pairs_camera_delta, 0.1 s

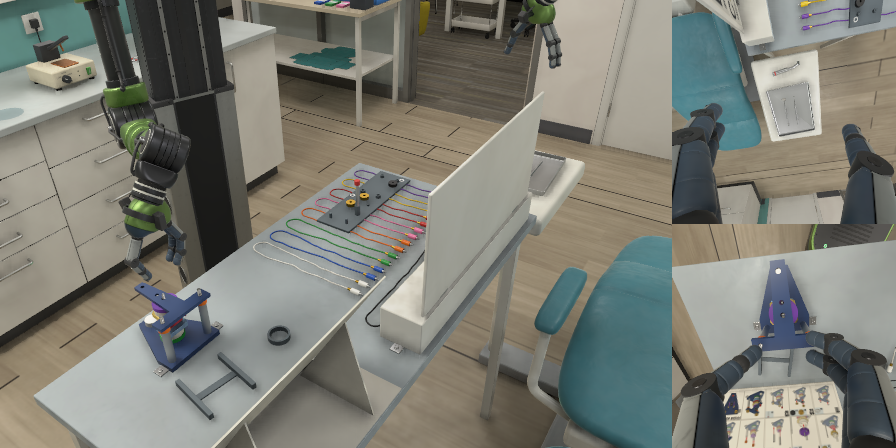R -347 81 1159, 4 83 55, 59 -47 66, 48, tips 0 -33 145, 12 32 147, -12 32 146. L 520 -450 1566, 2 83 56, -63 -42 65, 126, tips 0 75 145, 12 -74 147, -12 -74 147. Base. Camera 909, -3 -83 -55

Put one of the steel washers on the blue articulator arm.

R: position x=+0 y=+0 z=+0 grip=+1 thumb thumb_x=+0 thumb_y=+0 thumb_z=+0 index index_x=+0 index_y=+1 index_z=+0 middle middle_x=+0 middle_y=+0 middle_z=+0 | L: position x=+0 y=+27 z=+17 rotation rx=-0.1 ry=+0.9 rz=+0.1 | base forward=+0 left=+0 turn_left=+0.0
